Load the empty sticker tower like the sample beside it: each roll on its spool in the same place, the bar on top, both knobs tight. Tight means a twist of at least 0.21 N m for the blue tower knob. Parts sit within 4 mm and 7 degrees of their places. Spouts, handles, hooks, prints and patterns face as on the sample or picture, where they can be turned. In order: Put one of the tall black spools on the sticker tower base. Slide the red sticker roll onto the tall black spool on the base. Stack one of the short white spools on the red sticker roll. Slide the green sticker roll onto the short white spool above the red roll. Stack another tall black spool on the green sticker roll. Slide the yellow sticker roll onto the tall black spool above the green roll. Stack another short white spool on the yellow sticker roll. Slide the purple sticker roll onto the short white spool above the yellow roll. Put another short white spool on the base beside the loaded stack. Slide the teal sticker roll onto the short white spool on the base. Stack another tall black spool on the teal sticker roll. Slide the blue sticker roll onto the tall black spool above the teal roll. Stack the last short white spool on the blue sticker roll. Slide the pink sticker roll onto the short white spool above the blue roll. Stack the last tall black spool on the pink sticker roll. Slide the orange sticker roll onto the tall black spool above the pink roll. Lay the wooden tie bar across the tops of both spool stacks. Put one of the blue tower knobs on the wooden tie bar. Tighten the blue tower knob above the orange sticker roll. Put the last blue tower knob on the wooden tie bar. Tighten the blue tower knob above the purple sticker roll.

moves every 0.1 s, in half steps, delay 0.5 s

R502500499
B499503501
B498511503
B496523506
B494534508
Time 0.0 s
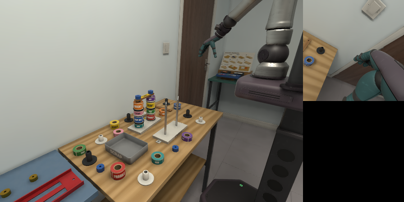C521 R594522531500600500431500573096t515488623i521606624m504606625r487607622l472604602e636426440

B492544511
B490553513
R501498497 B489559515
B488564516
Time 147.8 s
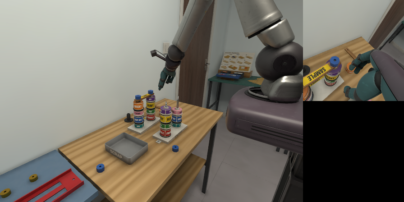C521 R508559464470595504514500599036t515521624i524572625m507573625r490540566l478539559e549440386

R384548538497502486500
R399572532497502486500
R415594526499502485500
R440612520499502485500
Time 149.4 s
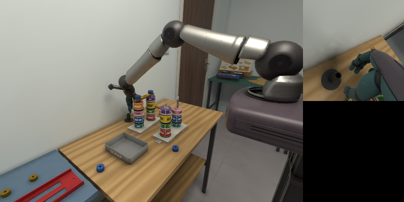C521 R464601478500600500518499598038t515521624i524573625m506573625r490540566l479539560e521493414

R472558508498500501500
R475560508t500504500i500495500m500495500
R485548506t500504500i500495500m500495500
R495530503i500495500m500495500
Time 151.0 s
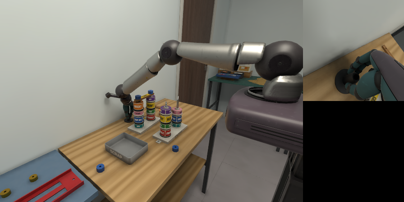C521 R458613480500600500518500598017t515529624i524562625m506561625r490540564l479539558e519510415

R530370493500492500500e539386489
R535372493500490500500r500501497l500500498e546390485
R541374492500490500500e552394482
R550378488500490500500e560396480
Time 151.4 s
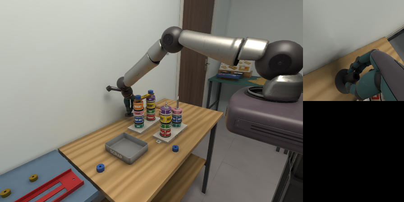C521 R461601479500600500515500599016t515530624i524561625m506561625r491540561l479540555e520498414

R564386480498492501500r499501499l500501499e569396476
R581400474497492499500e575400470
R598422467499492498500
R611444463499490498500r500502499l500501499
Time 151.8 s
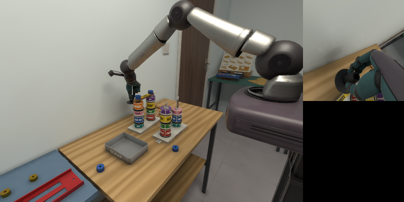C521 R466578478500600500509500600016t515529624i524561625m506561625r490541558l479540552e527477413

R620470458500490500500
R623488454500490500500
R626502452500492500500
R625508453499492498500e553454454
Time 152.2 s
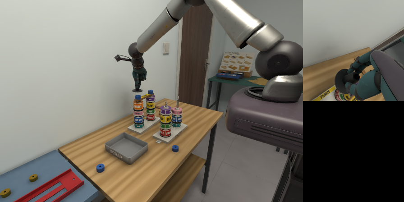C521 R477559475499600500504500600016t515529624i524561625m506561625r490542557l478541551e538458408

R627512454499492498500e548460453
R624512456499490498500e544466455
R616514458498492501500e538472460
R602514463498492501500
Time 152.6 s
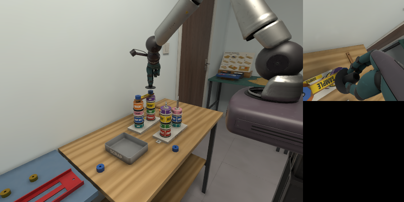C521 R498554468500600500498500600016t515529624i524561625m506561625r490543556l478542551e552444401

R579512470
R559510479499496498500
R534506487
hold
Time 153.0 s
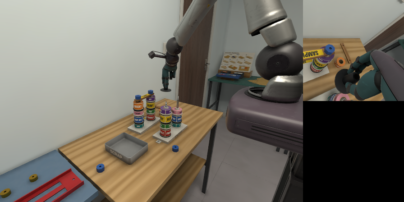C521 R520556460500600500492500600016t515529624i524561625m506561625r490543556l478542551e561436393

R506500499
hold
hold
hold
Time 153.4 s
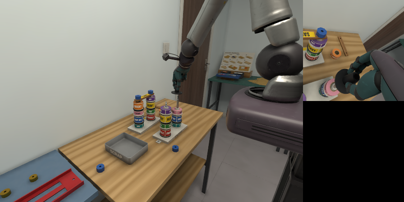C521 R533558455500600500489500599016t515529624i524561625m506561625r490543556l478542551e566433387

R503504501504500498500
R504512503506500499500
R503526501
R501538502
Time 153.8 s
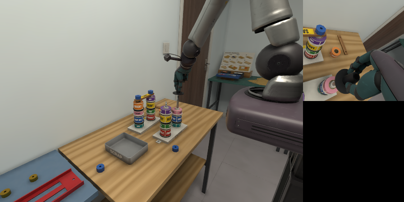C521 R534558455500600499489501599016t515529624i524561625m506561625r490543556l478542551e566433387

R501550502502500499500
R501556502t500511497m500494497
R502546499
R502534499
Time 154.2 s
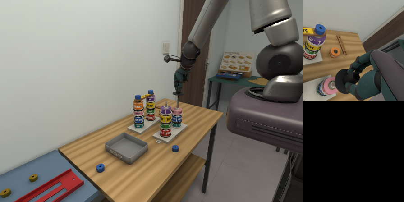C521 R534560455501600502489498599016t515529624i524561625m506561625r490543556l478542551e565433387

R504538498
R504552498
R502552499
R500538500t500509498i499496499m500496498
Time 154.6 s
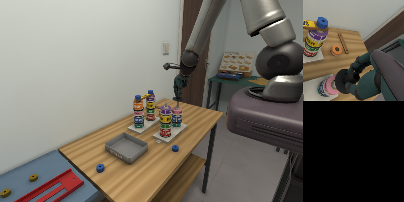C521 R534569455502600503489498599016t515529624i524561625m506561625r490543556l478542551e559437393

R502520499t500503500i500499500m500499500
R504510498t500499500i500501500m500501500
Rt500497500i500503500m500503500
Rt500495500i500505500m500505500
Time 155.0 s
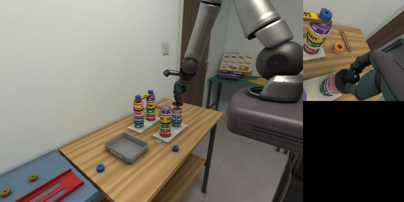C521 R534576455502600503489498599016t515529624i524561625m506561625r490543556l478542551e556441401

Rt500491500i500511500m500511500r500498504l500498504
Rt500495500i500509500r500499503l500499503
Rr500498506l501498505
R504498500r500499504
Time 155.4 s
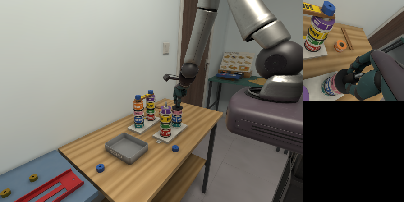C521 R534580455501600503489497599020t515527624i524562625m506562625r490543556l478542551e554445406

R520488503498500505500r500500504l500500502
R539480514499500512500t500494500i500505500m500505500r500500502l500500502
R547482543497502520500t500485500i500515500m500515500r500500502
R541496575497504524500r500500502l500500502
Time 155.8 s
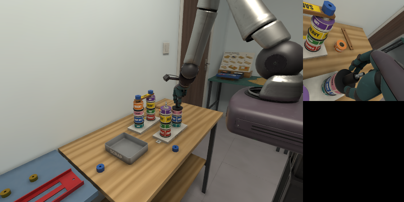C521 R534580455501600503489497599037t515520624i524572625m506572625r490542559l478541554e554445406

R518518603494504528500r500500502
R495536615496504531500r500499501l501500501
R476548618497506533500r500499501
R465554615497506533500
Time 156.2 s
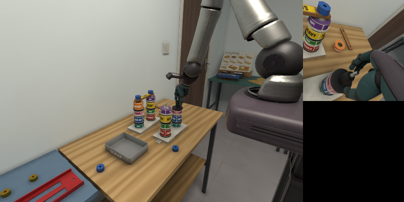C521 R537578457498600502489498599044t515517624i524576625m506576625r490541564l478540557e558444407

R456560611497506533500l500500501
R453566605497504533500
R454570589499504532500
R457568570499504528500
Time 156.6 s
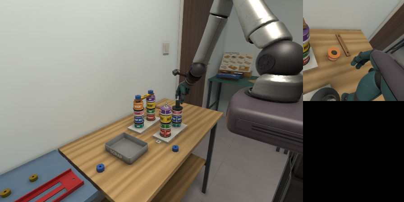C521 R539582474481598499492499600067t515506624i524588625m506588625r490541566l479540559e572448421

R463560542500504522500
R470548520501504515500
R480530506501502511500
hold
